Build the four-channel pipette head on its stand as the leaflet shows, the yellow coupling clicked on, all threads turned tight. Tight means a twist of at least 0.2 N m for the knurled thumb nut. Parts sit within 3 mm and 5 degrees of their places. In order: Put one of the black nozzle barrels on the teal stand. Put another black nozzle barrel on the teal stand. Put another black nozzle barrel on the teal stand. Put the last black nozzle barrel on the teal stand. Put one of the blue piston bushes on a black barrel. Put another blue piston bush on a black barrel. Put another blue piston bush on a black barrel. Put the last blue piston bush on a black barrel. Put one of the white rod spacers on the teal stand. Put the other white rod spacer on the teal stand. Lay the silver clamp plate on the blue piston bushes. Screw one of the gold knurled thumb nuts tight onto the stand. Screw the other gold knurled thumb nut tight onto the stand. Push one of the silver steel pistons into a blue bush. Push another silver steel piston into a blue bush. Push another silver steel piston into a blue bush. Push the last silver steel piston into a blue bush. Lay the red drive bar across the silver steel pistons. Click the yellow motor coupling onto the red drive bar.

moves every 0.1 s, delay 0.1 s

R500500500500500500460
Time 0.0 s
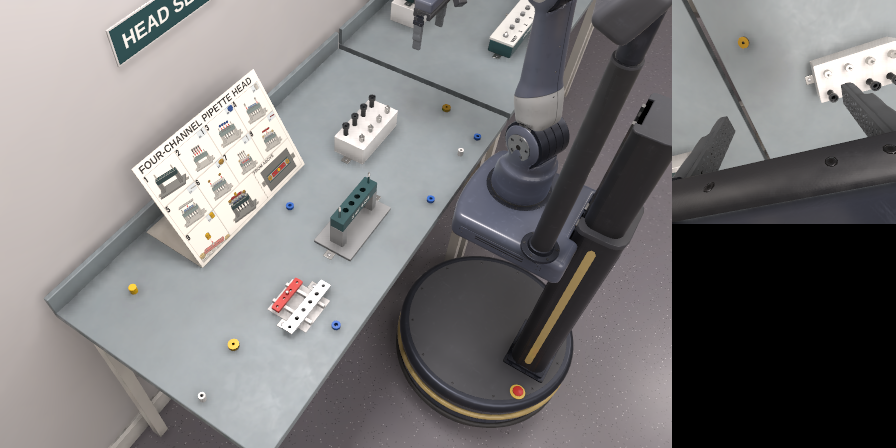C553 R561745592500600499444499417110e607663524

R495503497500492500460
R488507492500480500460
R479512486500473500460
R471516480500470500460
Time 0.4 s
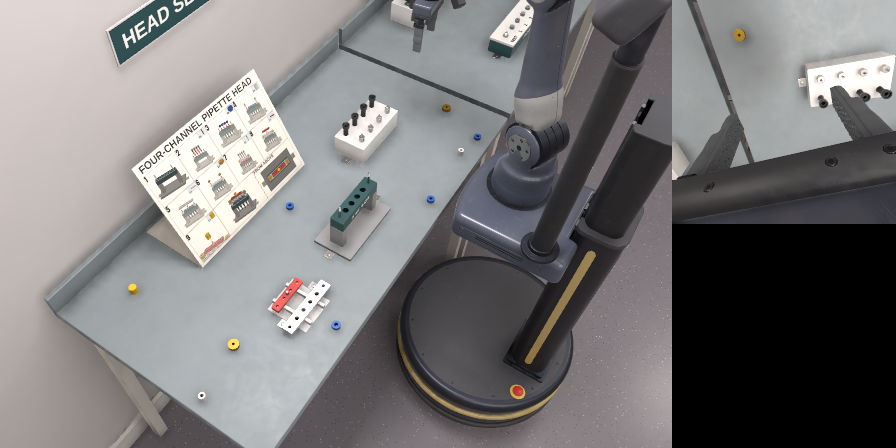C553 R558747589500600500460500408086e606663524

R465520477500470500460
R462522476500470500464
R462523476500470500500
R462523475500471500500
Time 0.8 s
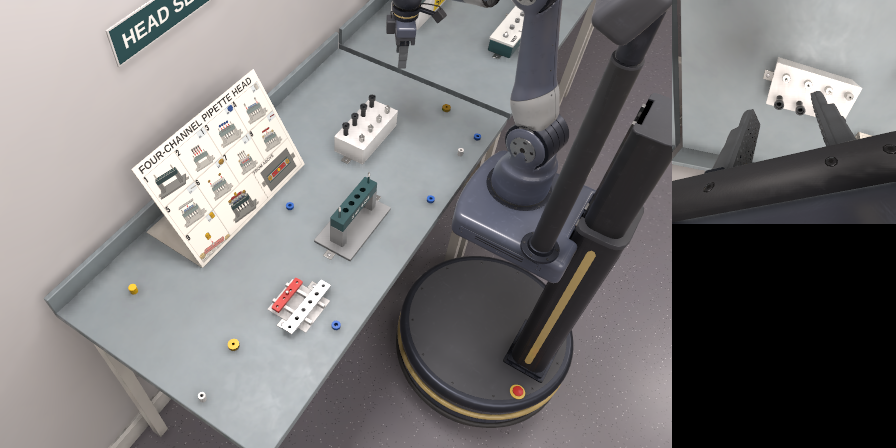C553 R542756579501600500506500400050e600665525

R463523476500471501500
R463523476500470501500
R463524476500470500500
R463526476500471500500
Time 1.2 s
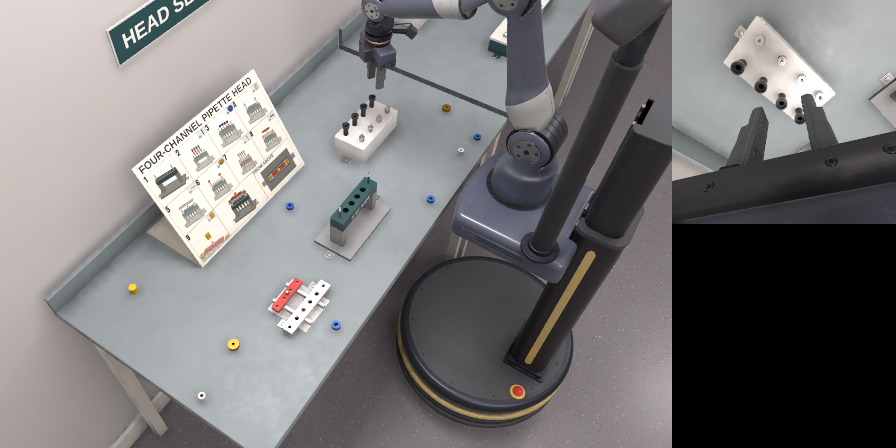C553 R525766569501600500549500413036e590668527

R467525479499471501500
R471524481499470501500
R478520486500479501500
R486517491500491501500
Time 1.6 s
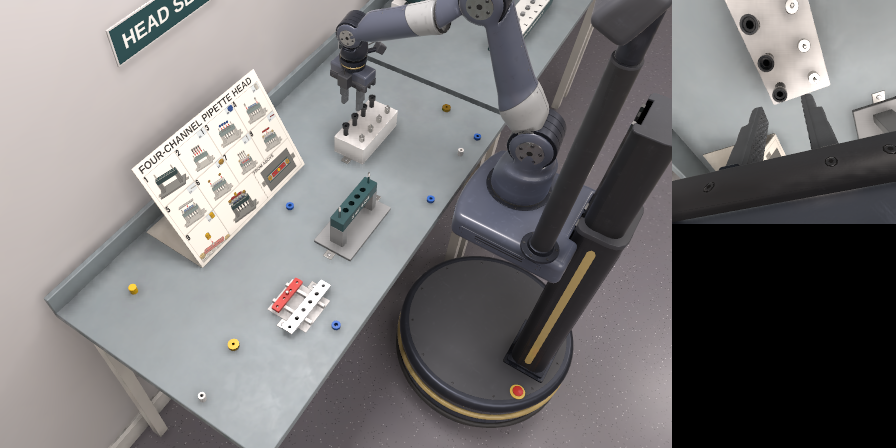C553 R511778560501600500581499442036e577674528

R494510496
R499504499
hold
hold
hold
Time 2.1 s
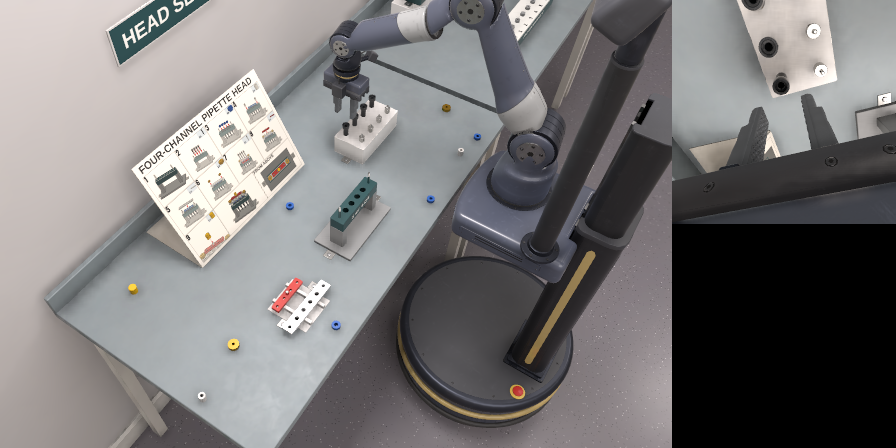C553 R508782558500600500583500445036e573676528

hold
R502499500
R502498500
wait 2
R501501501
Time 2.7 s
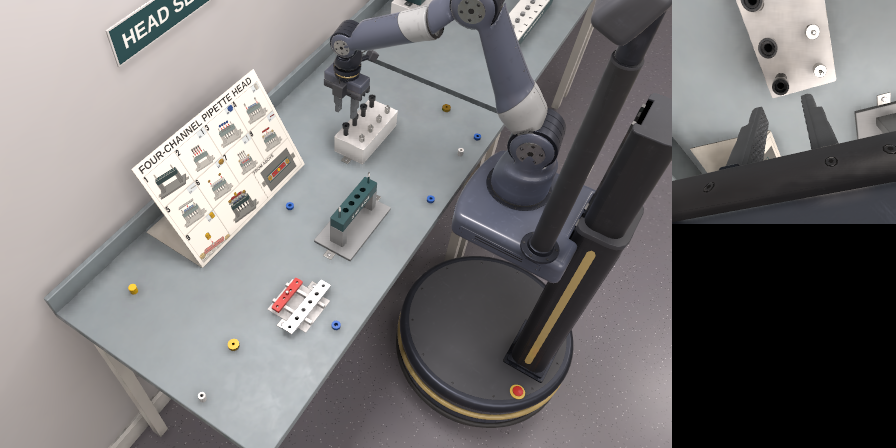C553 R509781558500600500583500445036e573676528

R502507503
R502514505
R502519504
R501520501
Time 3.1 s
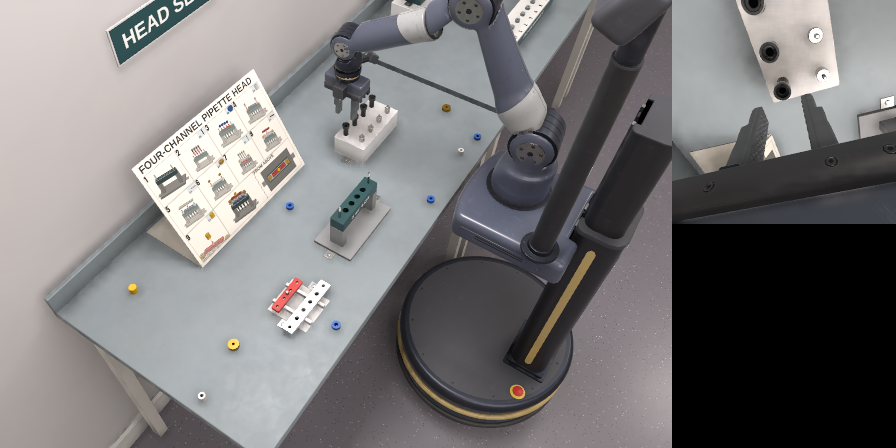C553 R509784559500600500583500445036e572677530

R501518500
R501517500
R501513500
R501509500
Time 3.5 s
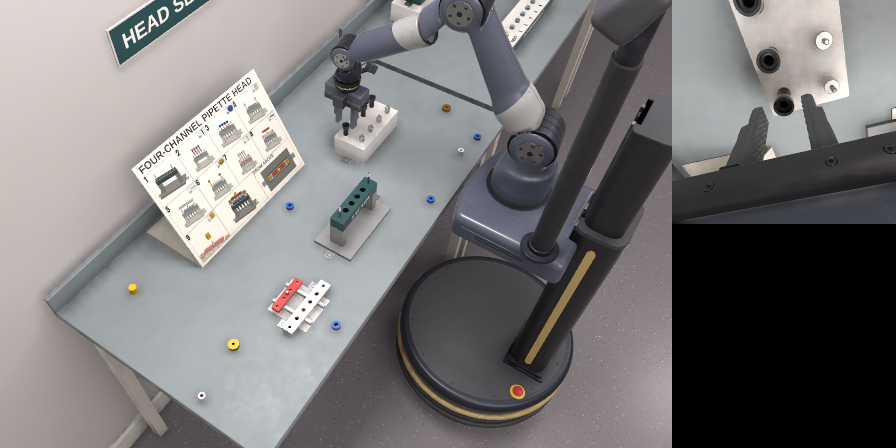C553 R509793560500600500583500445036e568680531

R501504500
hold
hold
R501499500500500500480
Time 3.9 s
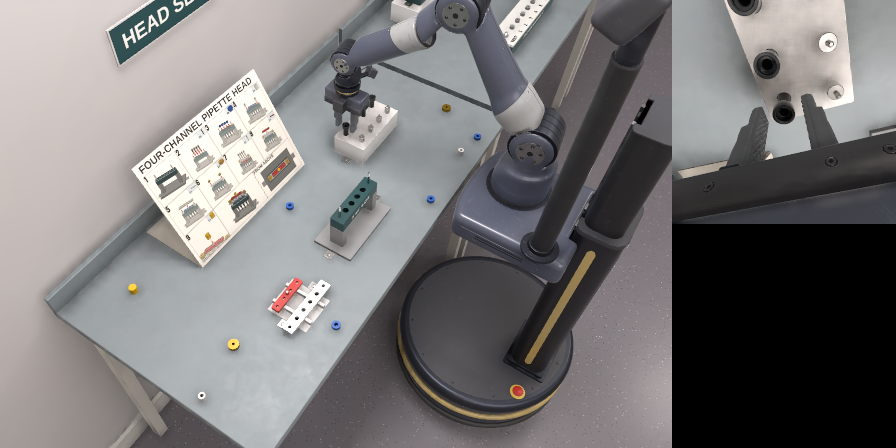C553 R509796560500600500583500445036e567681532

hold
hold
hold
hold
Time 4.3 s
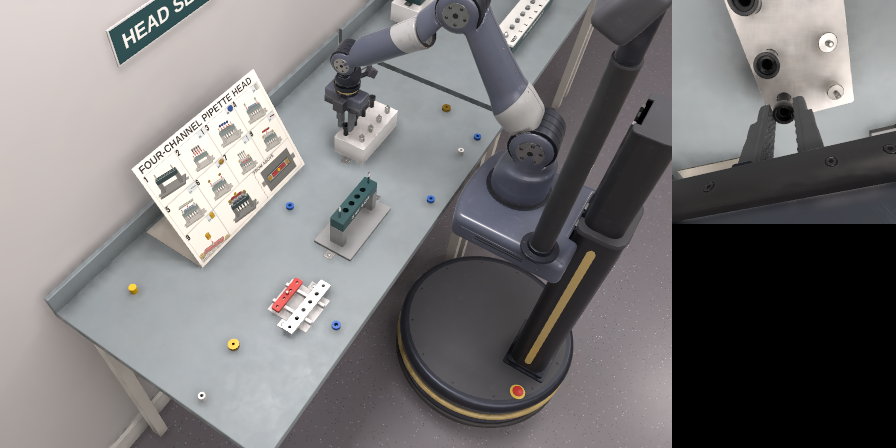C553 R509796560500600500583500445021e567681532

hold
R501499500500500500495
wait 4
R501489500
R501476500
R501464499
R501459495
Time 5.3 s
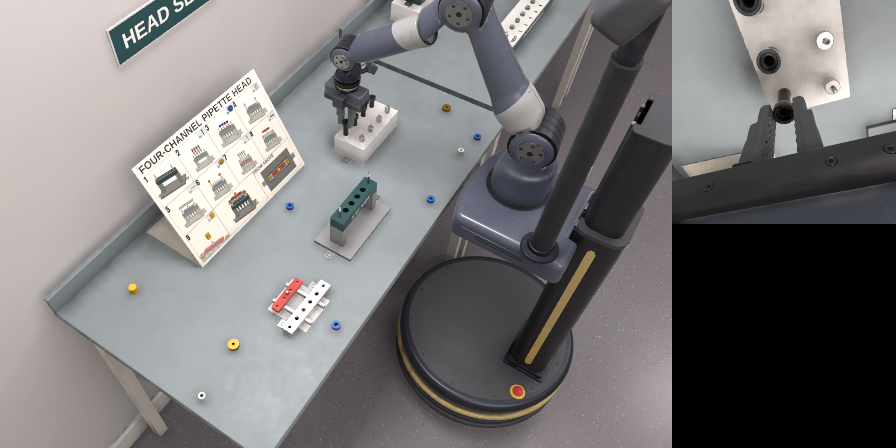C553 R509791560500600500583500445020e569679531

R501462481
R501468466
R501476456
R501482453
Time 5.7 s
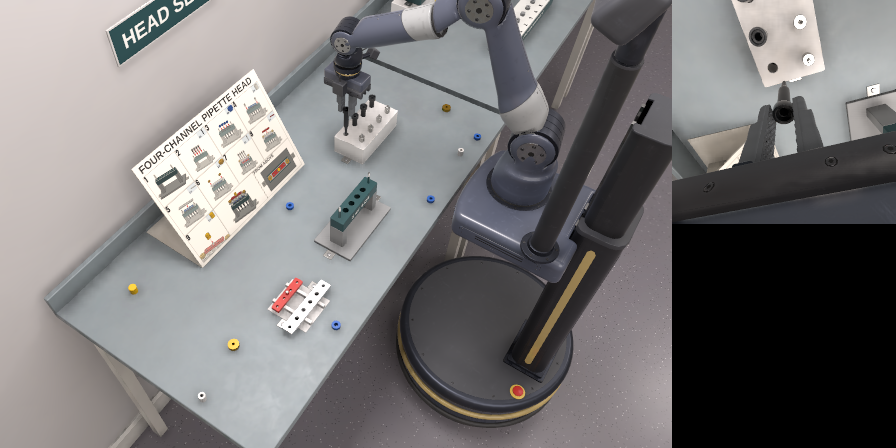C553 R509775552500600500583500445020e577673524

R501485451
R501487451
R500489451
R500490450
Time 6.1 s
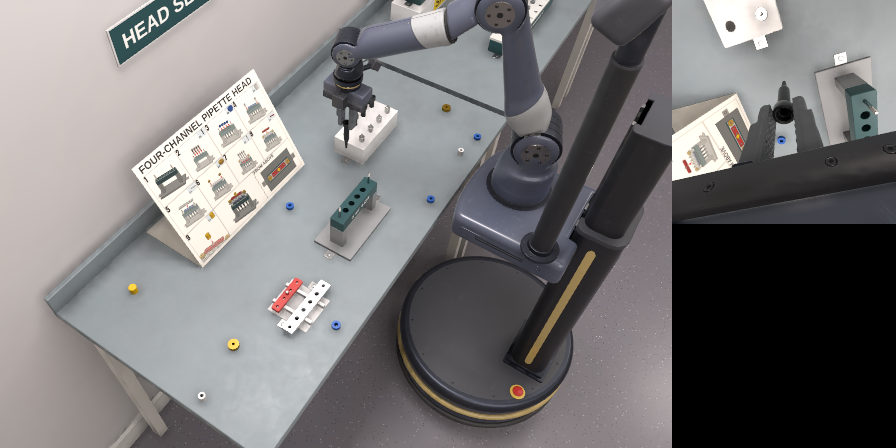C553 R509768530500600500583500445020e582669515

R500491450
R501493450
R500494451
R500495451
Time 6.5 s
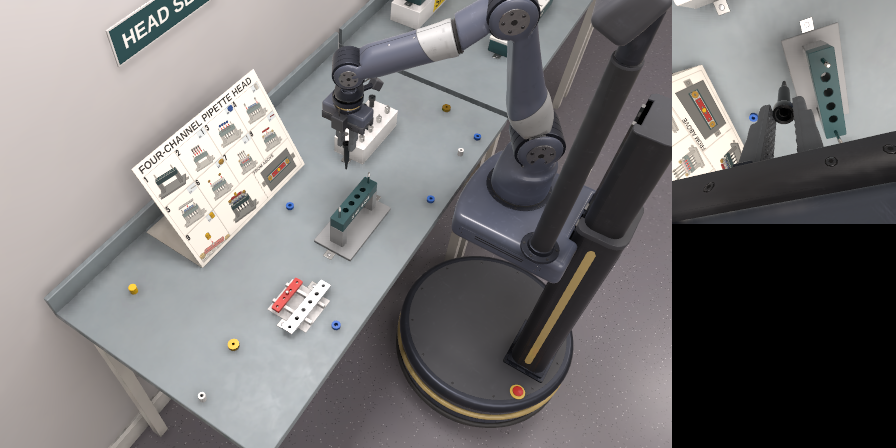C553 R508764508500600500583500445020e584668507

R500498454
R501501461
R501505472
R501507482
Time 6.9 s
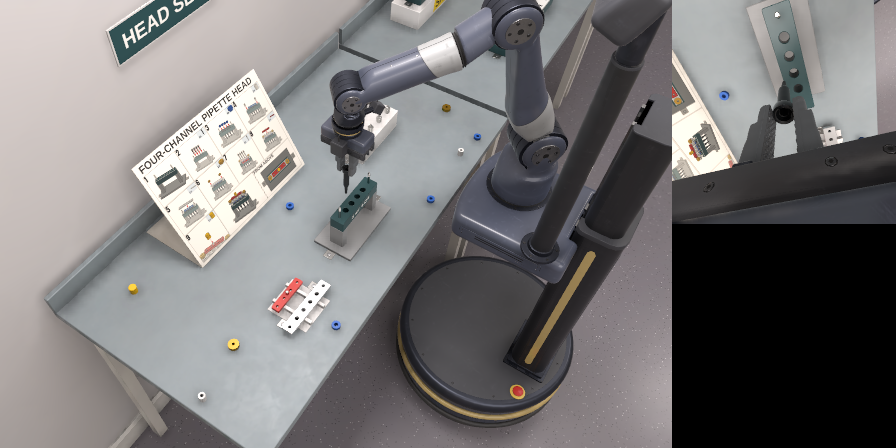C553 R508763488500600500583500445020e583668501

R500505492
hold
R501499501
hold
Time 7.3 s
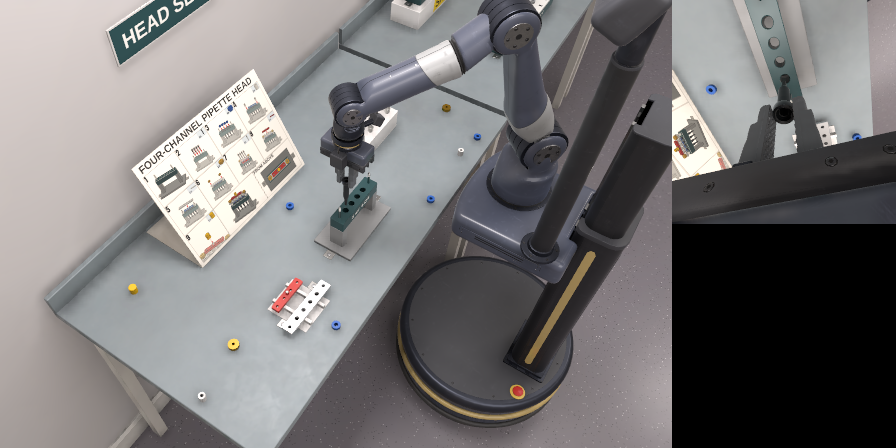C553 R508766483501600500583500445020e582669499

R501501501
R501509500
R501518499
R501525500
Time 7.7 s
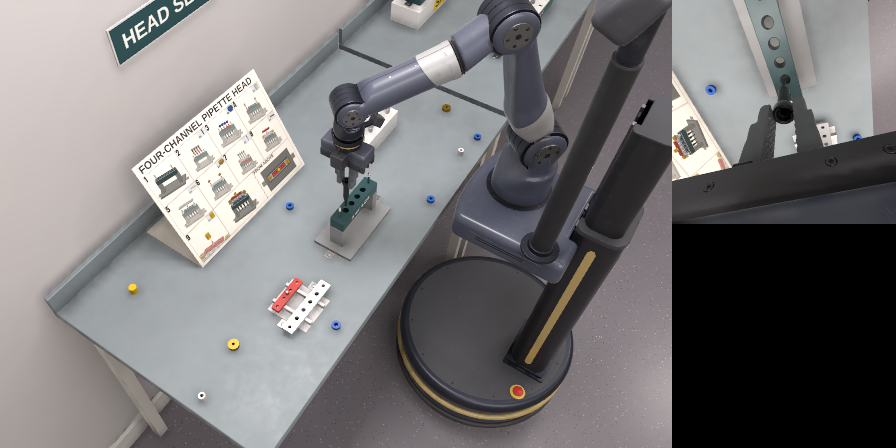C553 R508767483500600500583500445020e581669499

R501528501
R501528501
R501528500
R501525500
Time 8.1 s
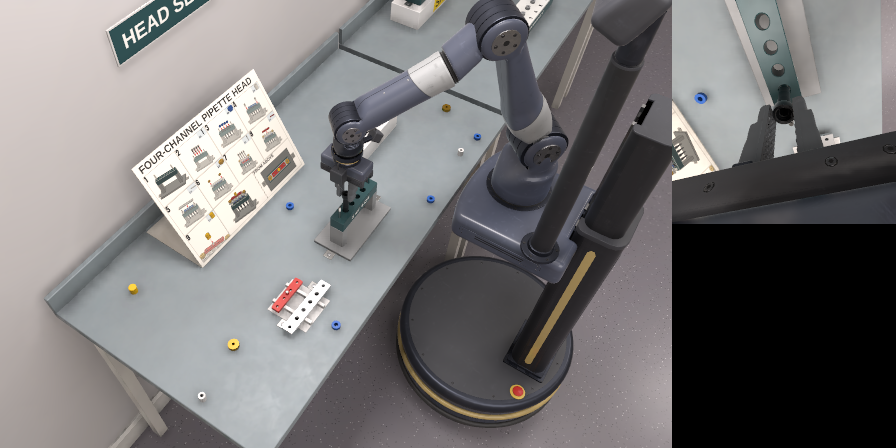C553 R508779483501600500583500445020e576672498

R501521501
R501516501
R501511500
hold
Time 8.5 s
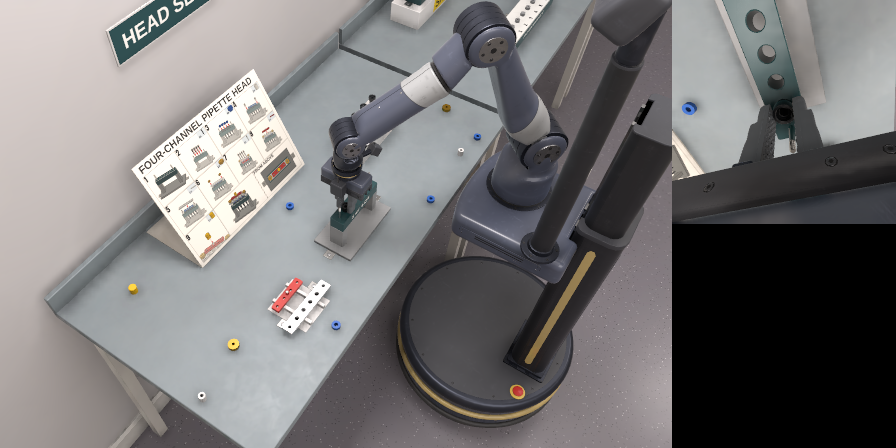C553 R508789483500600500583500445020e571675497

R501501500
hold
hold
R501499500
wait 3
R501499501500500500513
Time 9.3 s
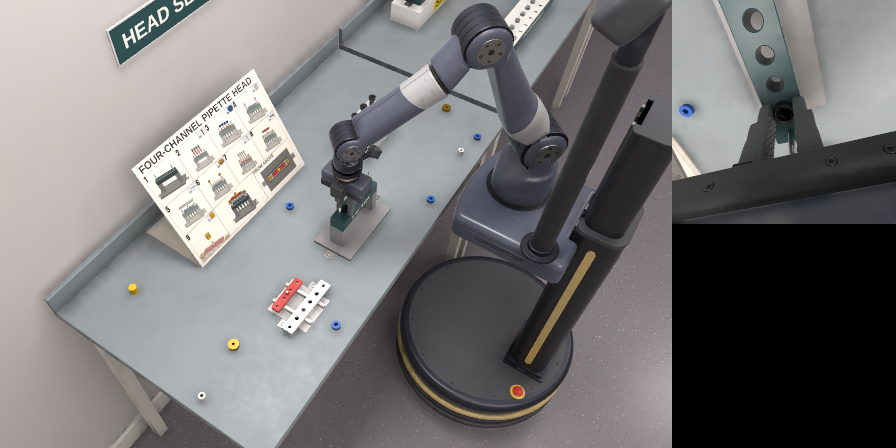C553 R508790482500600500583500445020e570676496

hold
hold
hold
R501496500
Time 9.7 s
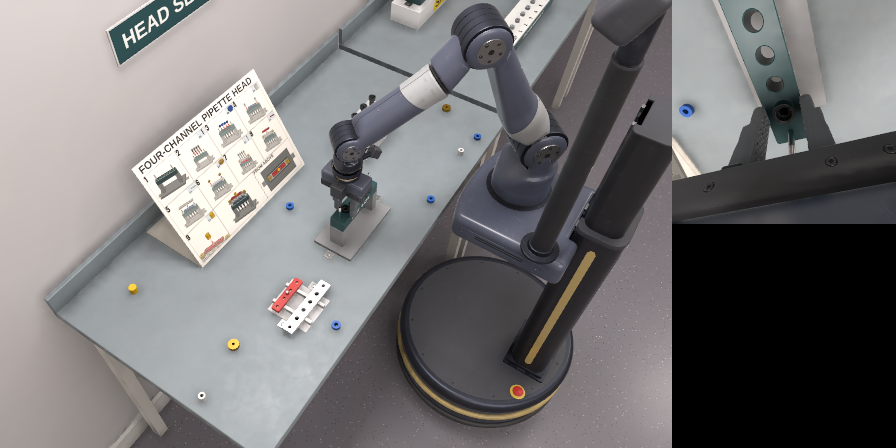C553 R508790483501600500583500445033e570676496

R501487500
R501480507500500501503
R503480523
R504485538
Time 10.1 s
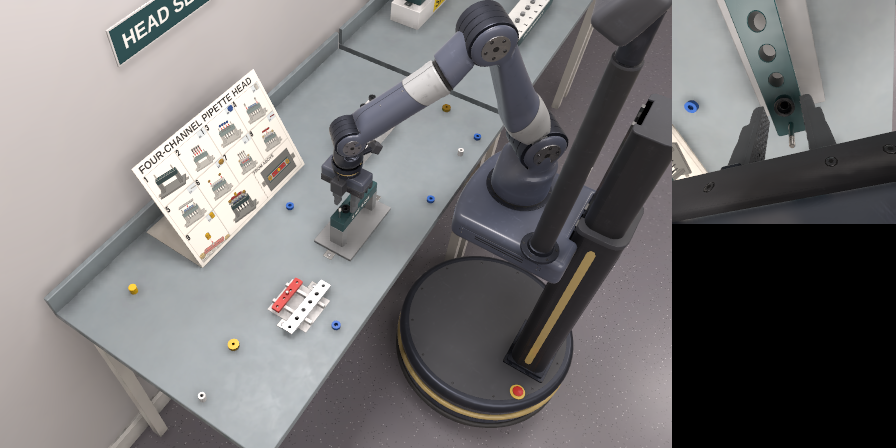C553 R508785483500600500583500445036e573674498

R505491546
R505495549
R505496551
R505498550
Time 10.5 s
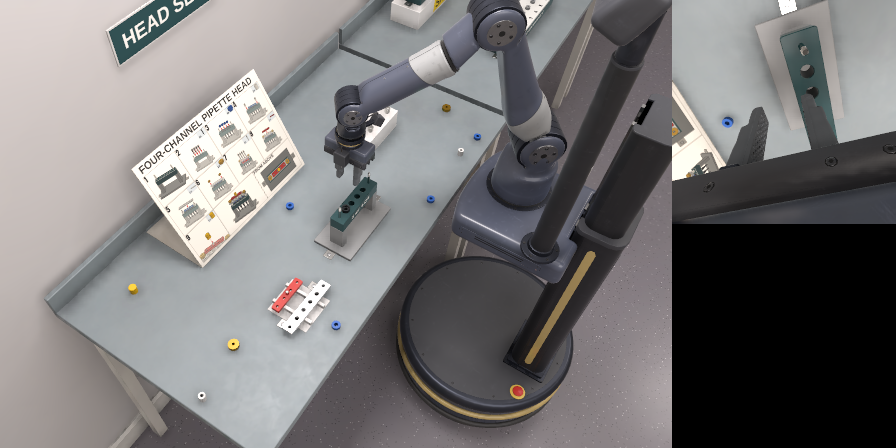C553 R510781502500600500583500445036e578671505

R505499551
R505499551
R505499551
R505501550
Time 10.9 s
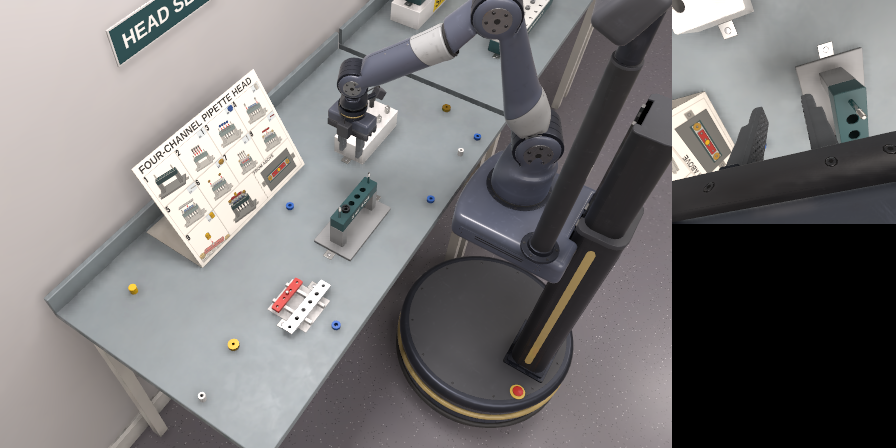C553 R511780524500600500583500445036e579670514

R505502550
R505502550
R505503551
R505505548
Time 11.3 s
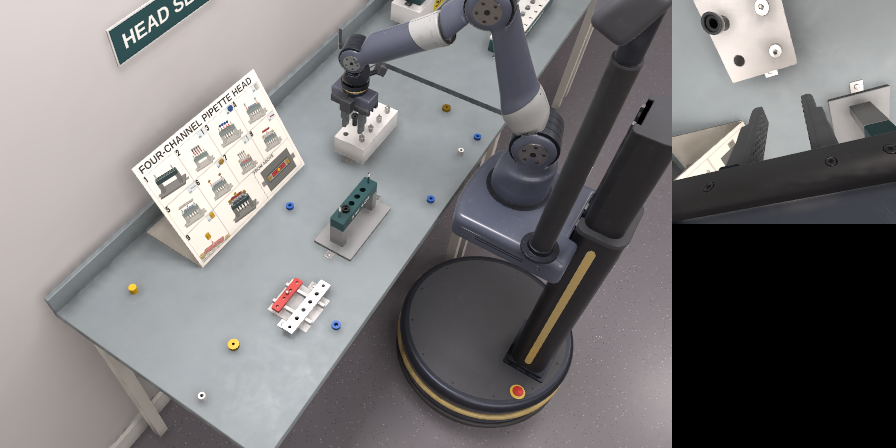C553 R513781546499600500583500445036e578672523

R505506544500500499500
R504507535
R502509524501500500500
R502508514
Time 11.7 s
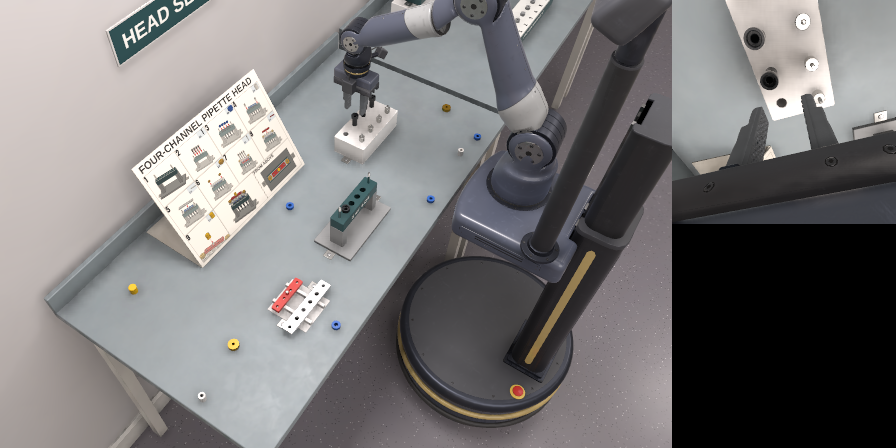C553 R515784565500600499583499445036e575676532

R501504506
hold
R501499500
hold
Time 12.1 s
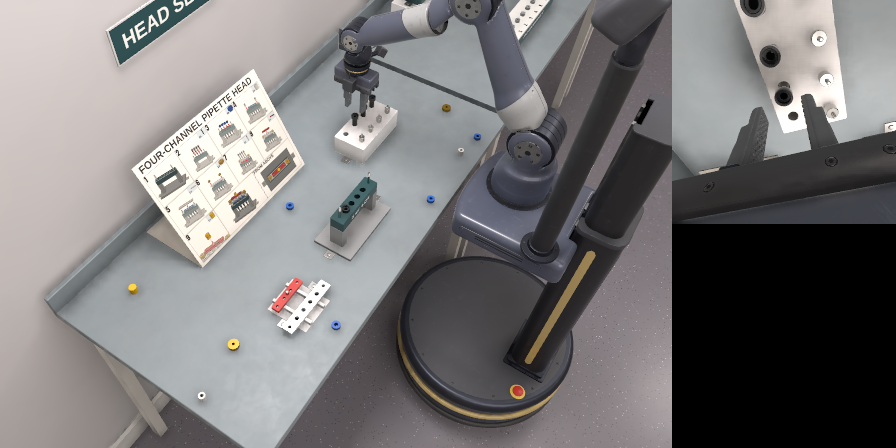C553 R515786569500600500583500445036e574677534

R501502500
R501509499
R501515500
R501516500
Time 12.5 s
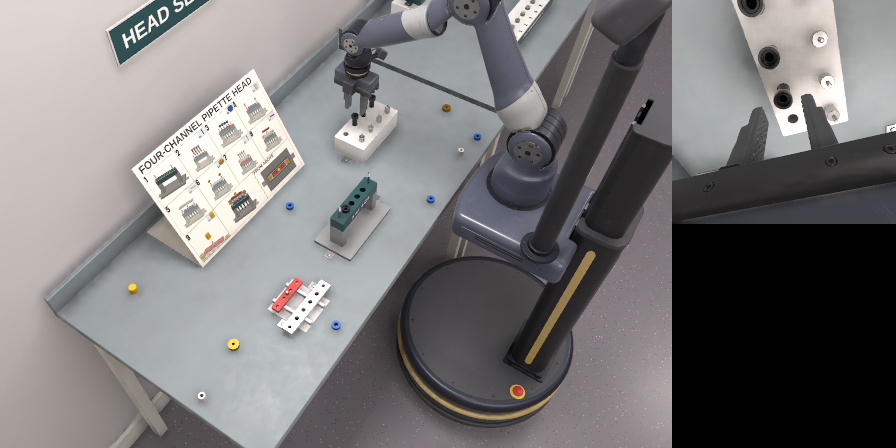C553 R515789569500600500583500445036e573678534

R501514500
R500510500
R501506500
R501503500
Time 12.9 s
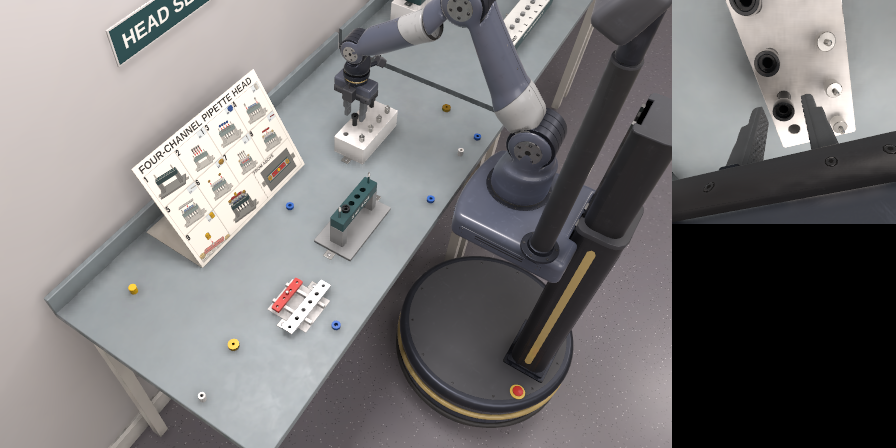C553 R515795569500600500583500445036e570680536

hold
hold
R501499500500500500480
hold
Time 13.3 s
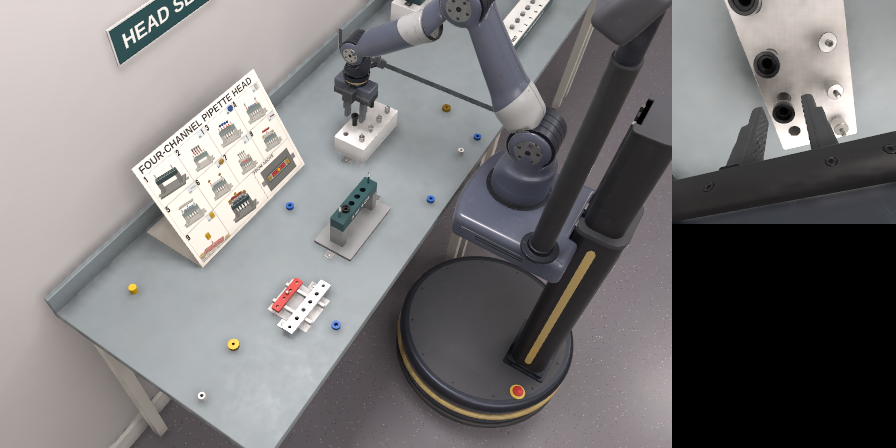C553 R515795569500600500583500445036e570681536

hold
hold
hold
hold
R501499500500500500495
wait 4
R501488500
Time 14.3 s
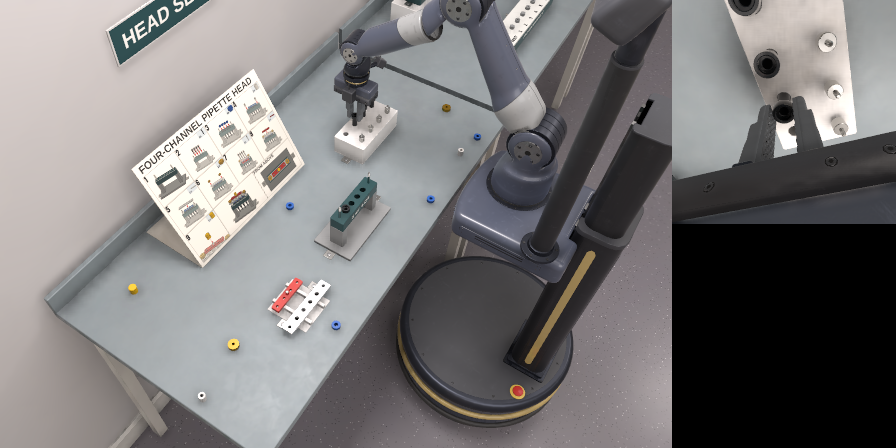C553 R515795569500600500583500445020e570681536

R501475500
R501463499
R501456496
R501461480
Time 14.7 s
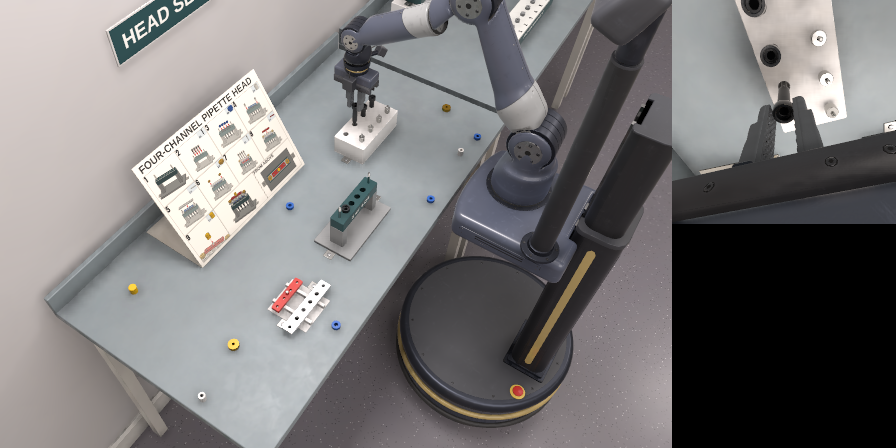C553 R515783569500600500583500445020e574677534

R500472463
R499480453
R499484449
R499488448
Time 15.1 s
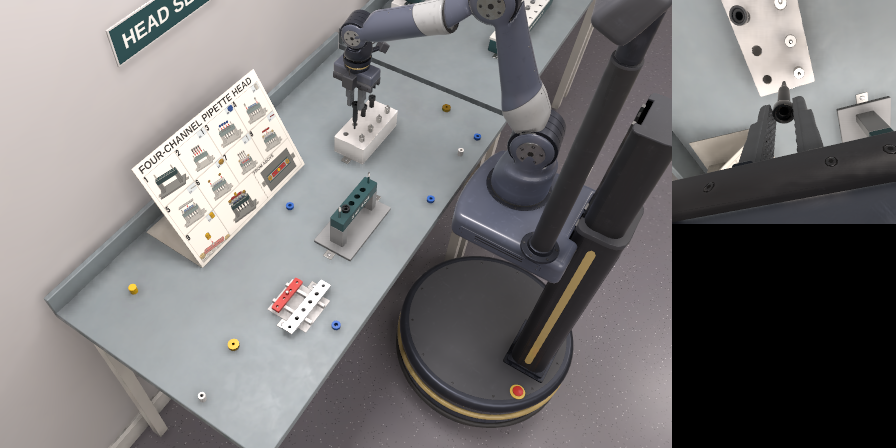C553 R514772552500600501583500445020e581671525

R499489447
R499490446
R499491447
R498492448
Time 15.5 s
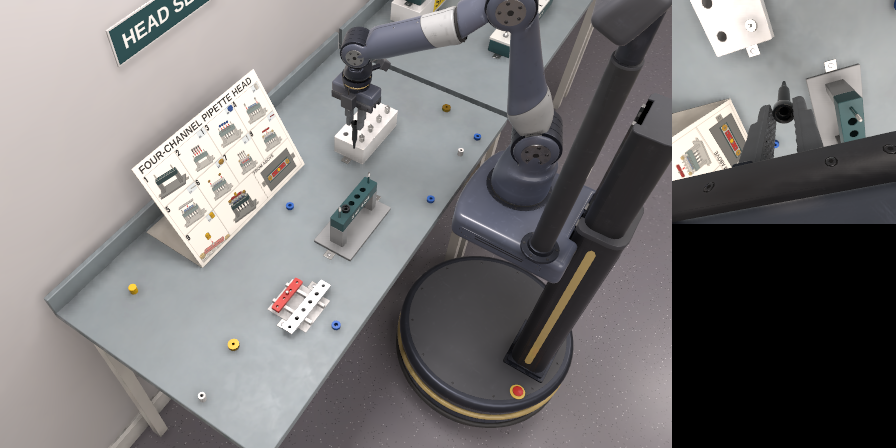C553 R514767529501600501583500445020e586667515

R498493448499500501500
R499494447
R499495447
R498497452
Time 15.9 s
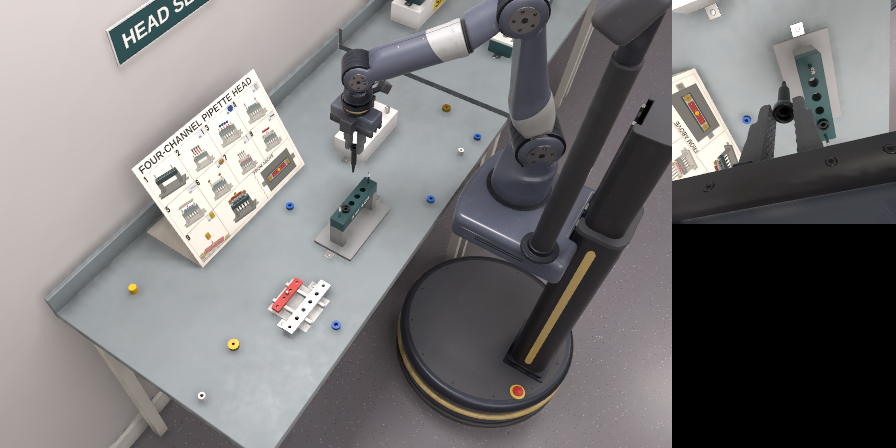C553 R513764506500600501583500445020e588666508

R499500458
R500504470
R500506481
R500504491
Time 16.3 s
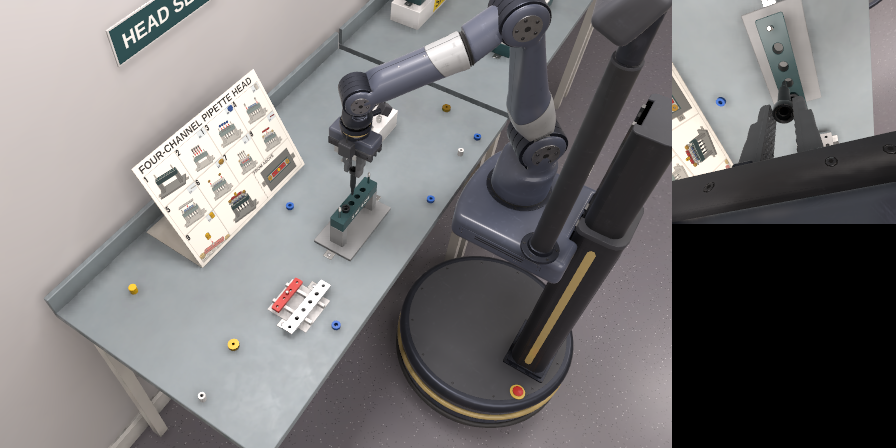C553 R512765489500600500583500445020e587667502

hold
R501500501
hold
hold
hold
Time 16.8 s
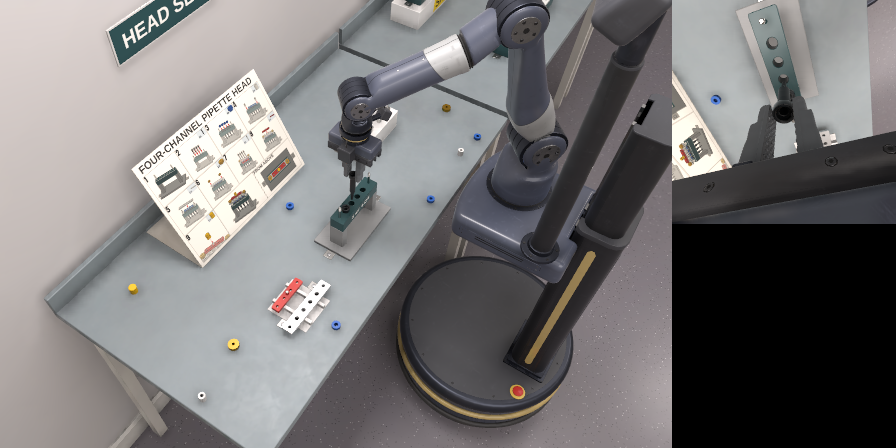C553 R512766488500600500583500445020e586667501

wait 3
R500508501
R500517502
R500523501
R500527501
R501529500
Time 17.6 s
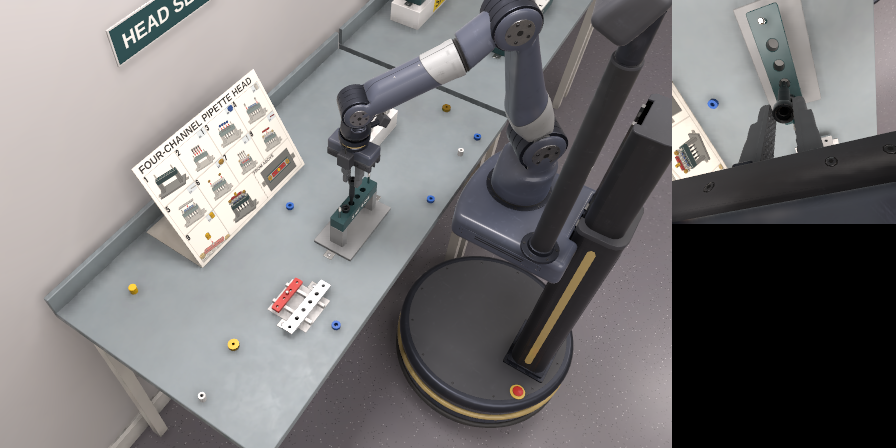C553 R511773488500600500583500445020e582669501

R501529501
R500525500
R501522501
R501515501
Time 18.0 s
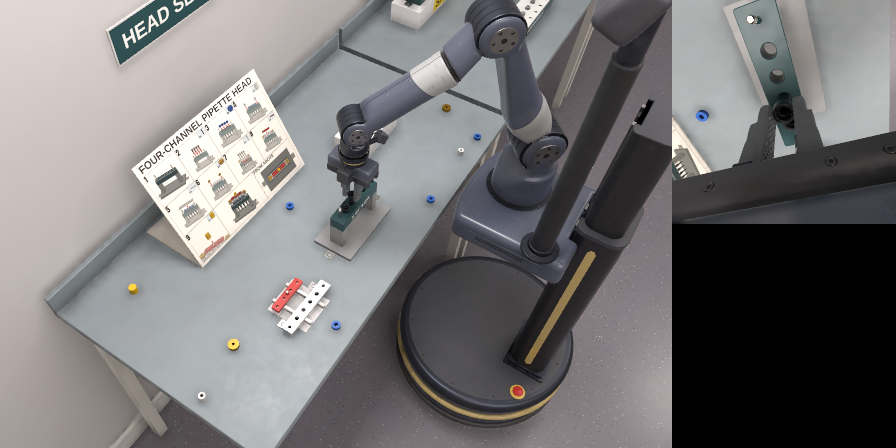C553 R511785488500600500583500445020e576672500

R501511501
hold
hold
R501501500500500500513
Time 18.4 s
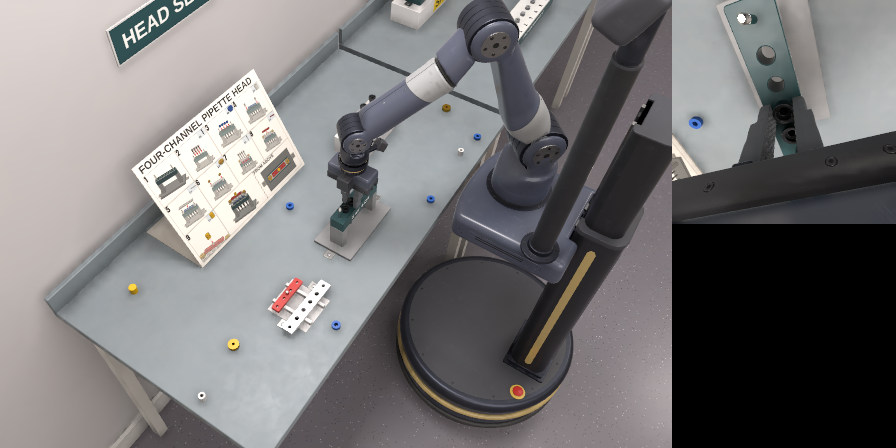C553 R511790488500600500583500445020e573674499

hold
hold
hold
R502499500
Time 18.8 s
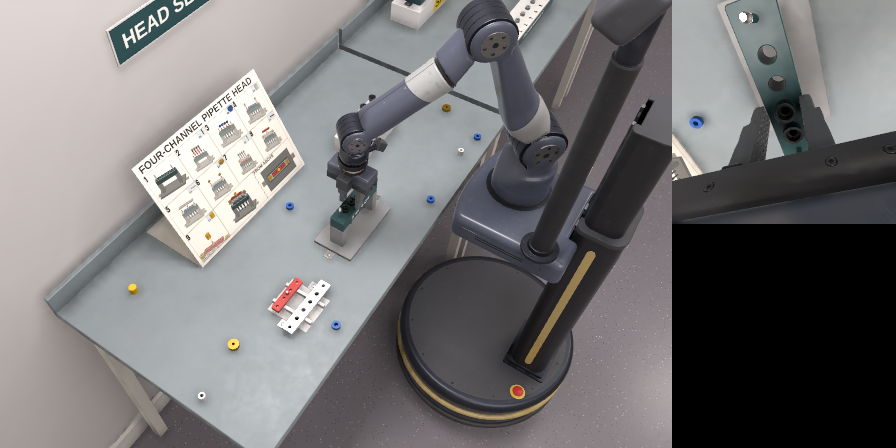C553 R511790488500600500583500445033e573674499

R502490502
R502479506500500500503
R503473519
R504474534
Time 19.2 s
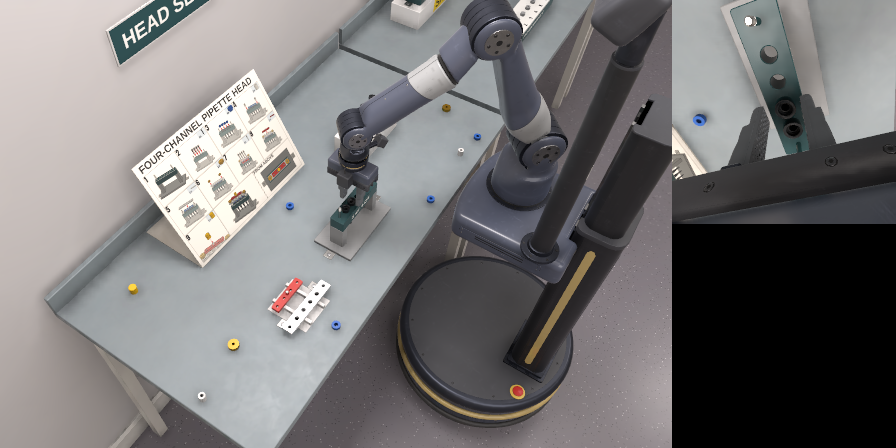C553 R512786489500600500583500445036e575672500

R506480545
R507487550
R506493552
R506496553
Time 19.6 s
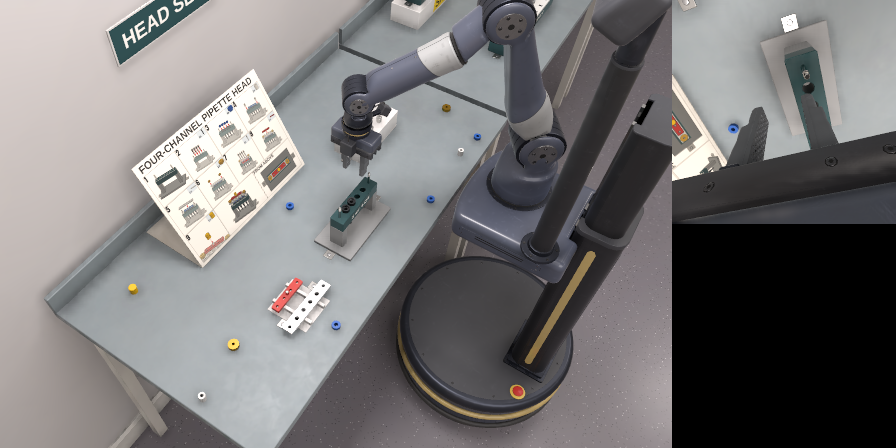C553 R514777507500600500583500445036e582668507

R507498554
R507500554
R507502554
R506503553
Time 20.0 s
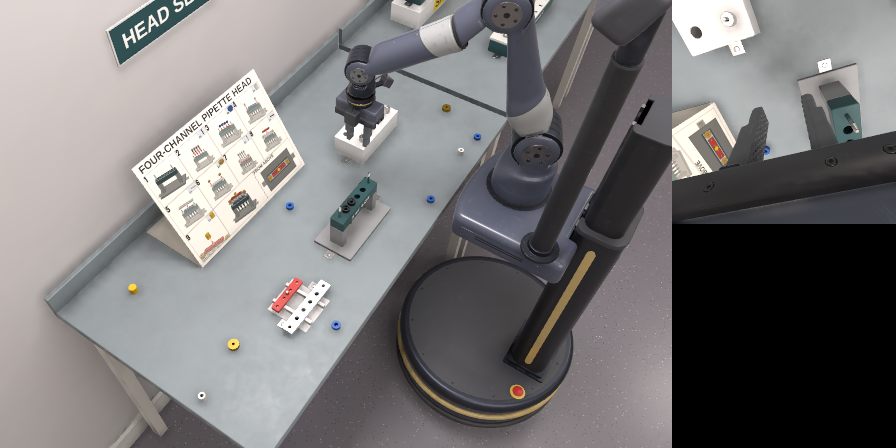C553 R516776530500600499583500445036e584668515

R506505553
R506506552
R507508553
R506508552
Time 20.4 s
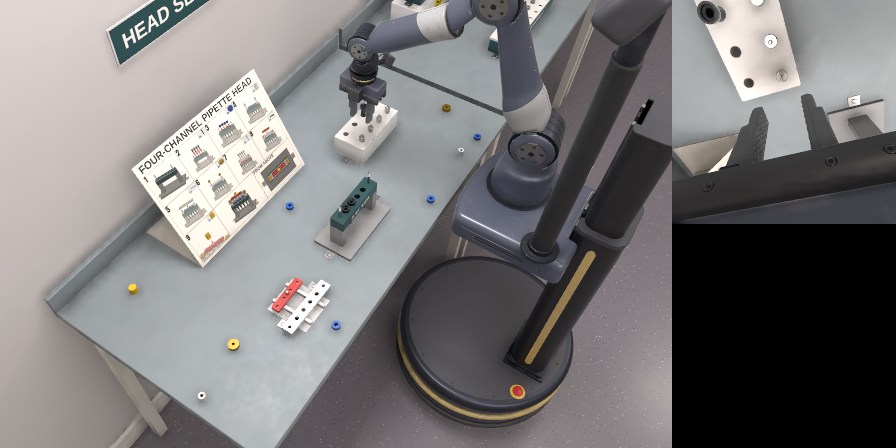C553 R519779553500600499583500445036e582671525

R506510546
R505511540
R504511529
R503511518
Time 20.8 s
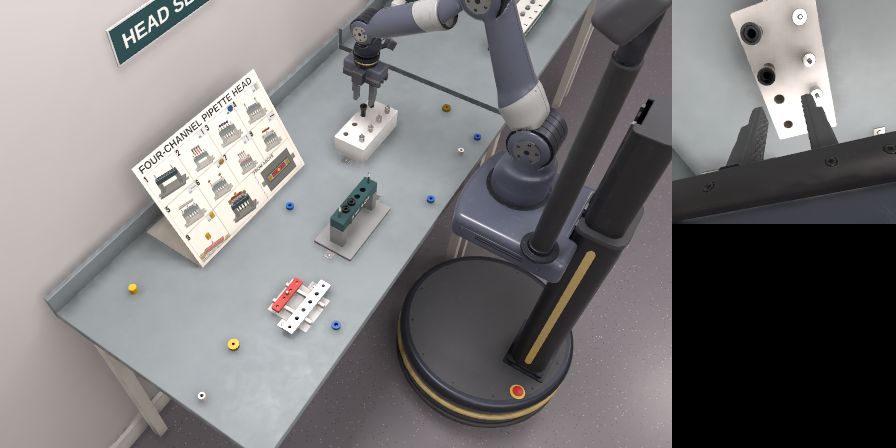C553 R521783574500600499583500445036e578675535

R502506508501500500500
R501501502
hold
hold
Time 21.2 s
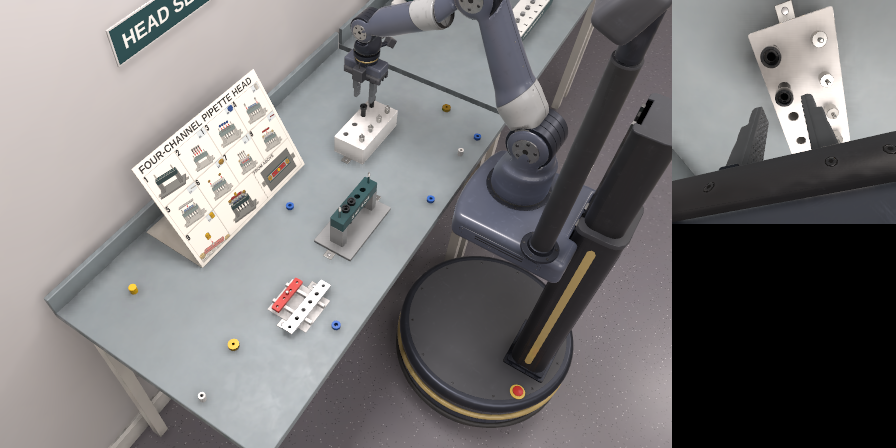C553 R521786579500600500583500445036e577677538

R501500499
hold
R501504499
R500511499
R500516500
R500517500
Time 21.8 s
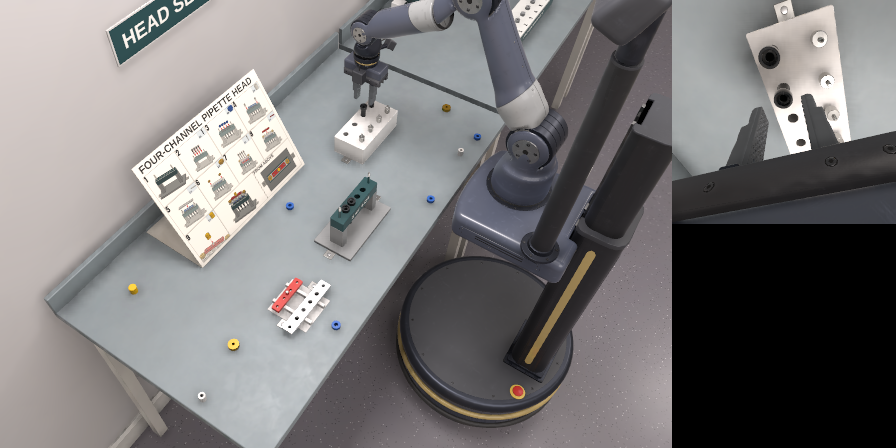C553 R521789579500600500583500445036e576678539

R501514500
R501509500
R501505500
hold
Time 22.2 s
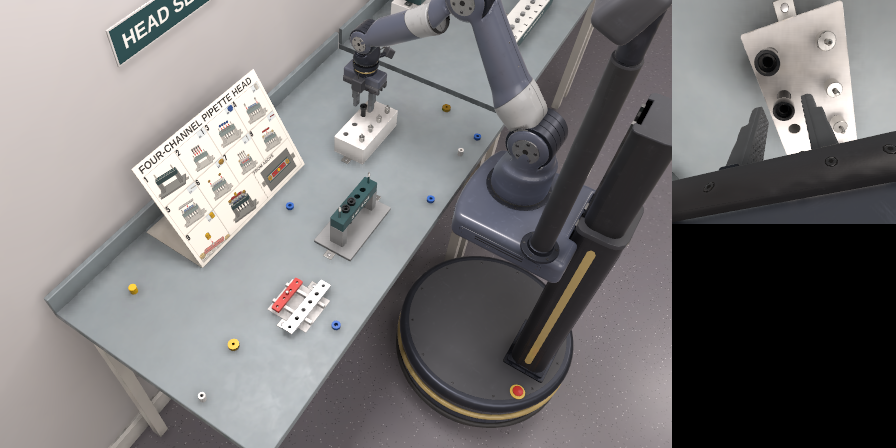C553 R521795579500600500583500445036e573680541

hold
R501499499500500500480
hold
hold
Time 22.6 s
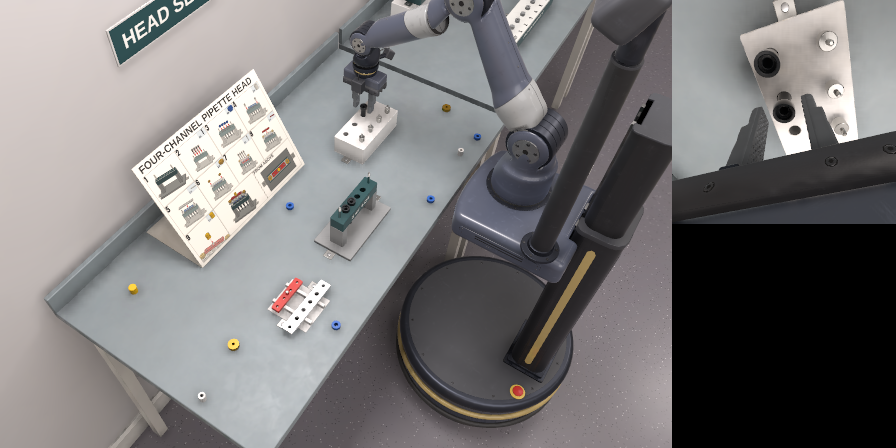C553 R521795579500600500583500445035e573681541

hold
hold
hold
R501500500500500500495
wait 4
R501489500
R501477500
